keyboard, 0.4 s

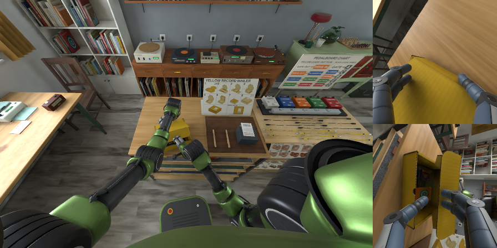R -57 684 358, -50 50 71, -29 -87 40, 24, tips 0 -21 146, 12 20 147, -12 19 147. L -150 748 560, -56 83 -3, 67 47 57, 90, tips 0 54 145, 12 -53 147, -12 -53 146. Base. Head -10 54. Camera 833, 0 81 59, 100 0 0

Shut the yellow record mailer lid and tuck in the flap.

R> d4 r3 w5 i1 q3 j1 L> e1 middle 0 0 1
